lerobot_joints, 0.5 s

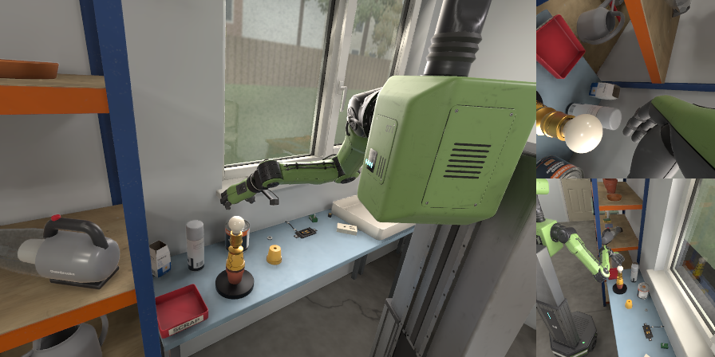R joints -19 48 125 -77 1, 379 -434 366, -4 -72 -69, 97 13 -19, 69, tips 15 5 124, 21 89 125, 4 89 125, -12 90 122. Torso joints 937. Base. Camera 357 438 812, -8 -93 -36, -100 6 7
{"j1.pos": -19.2, "j2.pos": 48.0, "j3.pos": 125.4, "j4.pos": -77.3, "j5.pos": 1.0, "grip.pos": 72, "thumb_x.pos": 14.5, "thumb_y.pos": 5.0, "thumb_z.pos": 124.5, "index_x.pos": 21.0, "index_y.pos": 89.5, "index_z.pos": 125.4, "middle_x.pos": 4.1, "middle_y.pos": 89.0, "middle_z.pos": 125.4, "ring_x.pos": -12.4, "ring_y.pos": 89.8, "ring_z.pos": 121.7, "t1.pos": 937.3, "forward.pos": 0.0, "left.pos": 0.0, "turn_left.pos": 0.0}

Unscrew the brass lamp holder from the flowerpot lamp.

{"j1.pos": -19.7, "j2.pos": 48.6, "j3.pos": 125.5, "j4.pos": -77.1, "j5.pos": 1.7, "grip.pos": 73, "thumb_x.pos": 14.6, "thumb_y.pos": 4.7, "thumb_z.pos": 124.4, "index_x.pos": 21.0, "index_y.pos": 89.6, "index_z.pos": 125.2, "middle_x.pos": 4.0, "middle_y.pos": 89.1, "middle_z.pos": 125.3, "ring_x.pos": -12.5, "ring_y.pos": 89.6, "ring_z.pos": 121.7, "t1.pos": 937.3, "forward.pos": -6.8, "left.pos": -0.1, "turn_left.pos": 2.3}
